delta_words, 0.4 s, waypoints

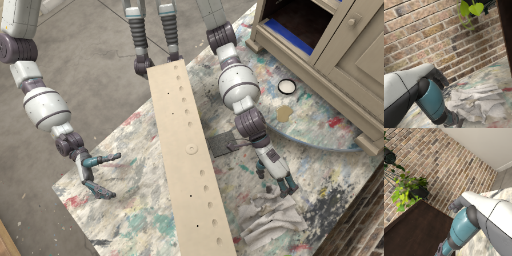R -376 812 156, 100 0 -7, -7 1 -100, 119, tips 21 -14 152, 30 130 154, 6 130 155. L 210 864 122, 12 91 -39, -64 37 68, 80, tips 21 -8 153, 30 -109 155, 6 -108 154. Camera 1003, -9 92 38, 100 10 0

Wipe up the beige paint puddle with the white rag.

R down 1 tipaway 0t500500500 L right 12 down 46 near 69 tipaway 2 cw 1 tipright 1 open 1t500500500i500500500m500500500
